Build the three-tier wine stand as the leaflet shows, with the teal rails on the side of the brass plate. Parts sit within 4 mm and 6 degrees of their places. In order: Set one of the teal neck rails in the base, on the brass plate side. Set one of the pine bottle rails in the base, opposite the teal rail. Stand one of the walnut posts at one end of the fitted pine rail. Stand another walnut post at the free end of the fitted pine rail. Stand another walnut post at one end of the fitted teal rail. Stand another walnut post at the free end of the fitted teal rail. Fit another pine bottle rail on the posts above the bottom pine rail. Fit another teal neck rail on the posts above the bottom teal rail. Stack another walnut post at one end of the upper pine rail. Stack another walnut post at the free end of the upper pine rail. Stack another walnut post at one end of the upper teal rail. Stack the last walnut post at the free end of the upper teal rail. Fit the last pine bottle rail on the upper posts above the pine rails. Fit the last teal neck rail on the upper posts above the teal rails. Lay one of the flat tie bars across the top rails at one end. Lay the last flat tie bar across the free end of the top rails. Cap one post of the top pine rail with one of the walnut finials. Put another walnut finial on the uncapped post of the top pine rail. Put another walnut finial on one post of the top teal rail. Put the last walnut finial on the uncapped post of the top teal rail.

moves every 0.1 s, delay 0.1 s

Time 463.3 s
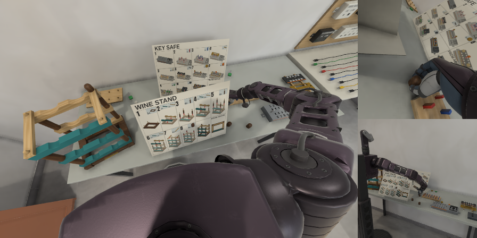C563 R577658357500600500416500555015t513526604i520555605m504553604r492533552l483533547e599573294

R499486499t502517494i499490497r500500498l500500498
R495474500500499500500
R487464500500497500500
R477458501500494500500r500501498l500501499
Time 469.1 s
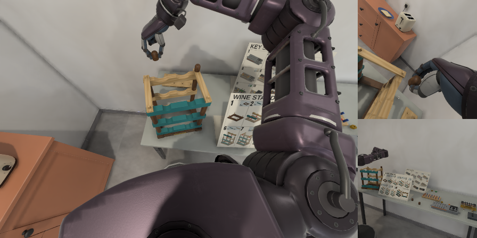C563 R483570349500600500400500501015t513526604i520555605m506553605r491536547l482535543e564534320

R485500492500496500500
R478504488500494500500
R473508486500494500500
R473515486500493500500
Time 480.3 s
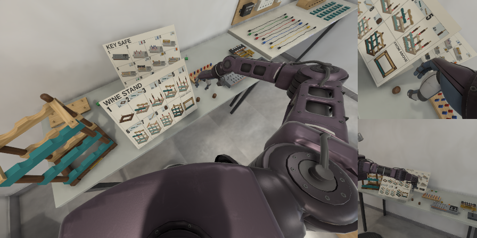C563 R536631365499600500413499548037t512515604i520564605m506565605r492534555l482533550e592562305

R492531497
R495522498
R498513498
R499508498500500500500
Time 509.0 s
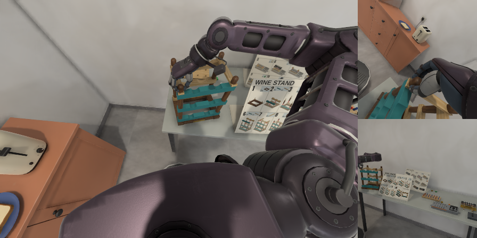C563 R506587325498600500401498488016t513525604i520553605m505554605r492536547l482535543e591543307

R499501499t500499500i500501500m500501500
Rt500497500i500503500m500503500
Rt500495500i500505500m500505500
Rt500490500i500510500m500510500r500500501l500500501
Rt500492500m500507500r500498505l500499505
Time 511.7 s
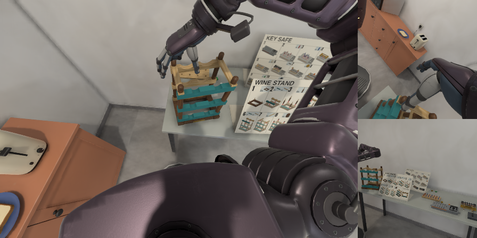C563 R505559315498600500401498487081t513490603i520588605m505590605r492534555l482532550e591530305

R498493495
R498497497500501500500
hold
hold
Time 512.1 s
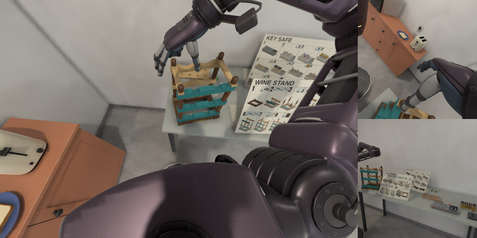C563 R505555313498600499401498487081t513490603i520589604m505590605r492534555l482532550e591528305

hold
hold
hold
hold
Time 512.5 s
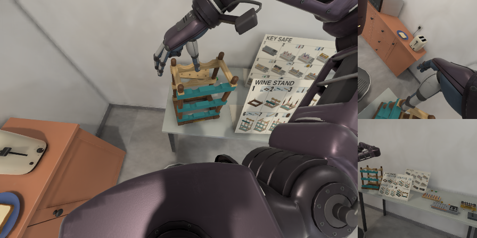C563 R505555313498600500401498488081t513490603i520589604m505590605r492534555l482532550e591528305

hold
hold
hold
hold
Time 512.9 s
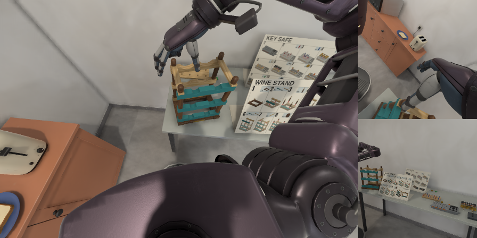C563 R505555313498600499401498488081t513490603i520589604m505590605r492534555l482532550e591528305

hold
hold
hold
hold
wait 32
done
